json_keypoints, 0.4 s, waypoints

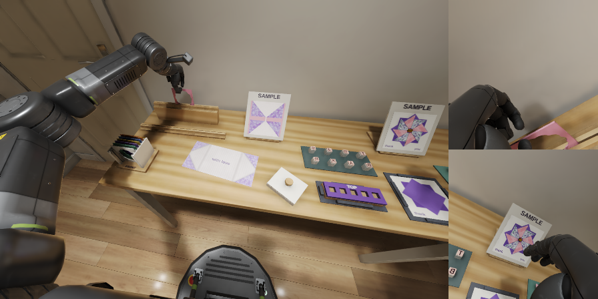R 423 -532 266, 0 0 -100, 95 -30 0, 96, tips 15 -12 123, 21 106 124, 4 106 125, -13 107 122, -28 104 102. L 714 274 159, 11 1 -99, -99 -5 -11, 5, tips 17 -33 106, 18 -62 108, 6 -43 74, -10 -40 66, -22 -39 60. Base. Camera 135 9 491, 63 9 -77, 13 -99 -2
{"right": {"points": [422.6, -532.3, 386.4, 367.3, -514.8, 266.4, 478.1, -549.2, 266.4], "thumb": [15.0, -12.1, 123.1], "index": [21.1, 105.6, 124.2], "middle": [4.0, 106.3, 125.3], "ring": [-12.5, 106.7, 121.6], "little": [-28.1, 104.4, 102.2]}, "left": {"points": [700.5, 273.0, 278.4, 701.6, 273.2, 157.8, 726.2, 274.4, 160.5], "thumb": [17.2, -32.7, 106.2], "index": [17.9, -61.7, 107.8], "middle": [6.4, -43.2, 74.1], "ring": [-9.8, -40.0, 65.9], "little": [-21.5, -39.0, 59.5]}, "base": [0.0, 0.0, 0.000]}

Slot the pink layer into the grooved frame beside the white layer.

{"right": {"points": [422.9, -531.9, 386.4, 367.7, -514.5, 266.4, 478.4, -548.9, 266.5], "thumb": [14.9, -12.0, 123.1]}, "left": {"points": [700.4, 273.0, 271.5, 704.0, 273.3, 151.1, 723.8, 274.4, 153.4], "thumb": [17.2, -35.3, 106.2], "index": [18.1, -54.2, 108.0], "middle": [6.4, -43.9, 72.6], "ring": [-9.9, -40.9, 64.9], "little": [-21.3, -38.9, 59.5]}, "base": [0.7, 0.7, 0.000]}
